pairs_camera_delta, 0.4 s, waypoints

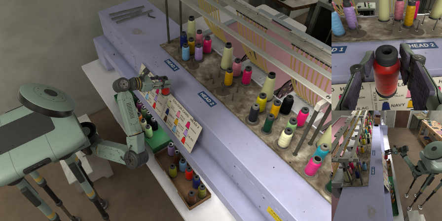R -3 -155 1471, 86 -14 49, 46 65 -61, 42. Base. Camera 1561, -7 -66 -75

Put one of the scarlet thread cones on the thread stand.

position x=+59 y=-146 z=+52 rotation rx=+0.6 ry=+3.8 rz=+3.4 grip=-22 | base forward=+0 left=+0 turn_left=+0.0
